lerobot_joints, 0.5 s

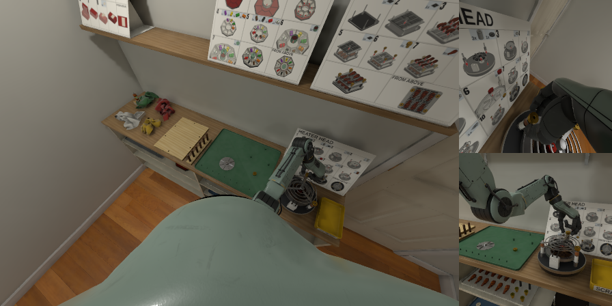R joints 43 27 74 -36 -93 76, 447 -495 1011, 2 0 -100, -54 -84 -1, 31, tips 20 31 149, 30 81 150, 8 81 150, -13 48 80. Torso joints 839. Base. Camera 101 -7 1807, 56 -5 -83, -10 -100 0
{"j1.pos": 42.7, "j2.pos": 27.4, "j3.pos": 74.1, "j4.pos": -35.8, "j5.pos": -92.8, "j6.pos": 75.8, "grip.pos": 27, "thumb_x.pos": 20.1, "thumb_y.pos": 31.3, "thumb_z.pos": 149.0, "index_x.pos": 30.4, "index_y.pos": 81.2, "index_z.pos": 150.1, "middle_x.pos": 8.4, "middle_y.pos": 80.8, "middle_z.pos": 149.9, "ring_x.pos": -13.4, "ring_y.pos": 48.2, "ring_z.pos": 79.8, "t1.pos": 839.1, "forward.pos": 0.0, "left.pos": 0.0, "turn_left.pos": 0.0}

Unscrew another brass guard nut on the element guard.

{"j1.pos": 42.5, "j2.pos": 43.2, "j3.pos": 46.1, "j4.pos": -33.5, "j5.pos": -105.8, "j6.pos": 113.4, "grip.pos": 27, "thumb_x.pos": 19.9, "thumb_y.pos": 31.4, "thumb_z.pos": 149.0, "index_x.pos": 30.4, "index_y.pos": 81.9, "index_z.pos": 150.1, "middle_x.pos": 8.4, "middle_y.pos": 80.8, "middle_z.pos": 150.4, "ring_x.pos": -13.4, "ring_y.pos": 48.1, "ring_z.pos": 79.9, "t1.pos": 839.1, "forward.pos": 0.2, "left.pos": 0.0, "turn_left.pos": 0.0}
